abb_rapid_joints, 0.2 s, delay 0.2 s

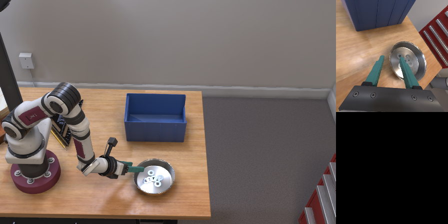R joints 26 39 139 99 53 -34, 360 1 57, 56 45 -69, 79 -55 27, 45. Camera 441 -859 1316, 2 67 -74, 100 0 3
MoveAbsJ [26.0,38.8,139.4,99.3,52.9,-33.9], vmax, fine, tool0;
g_MoveTo 45.0;

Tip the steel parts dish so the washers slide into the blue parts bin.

MoveAbsJ [22.3,44.9,135.9,104.8,54.1,-37.5], vmax, fine, tool0;
g_MoveTo 5.0;
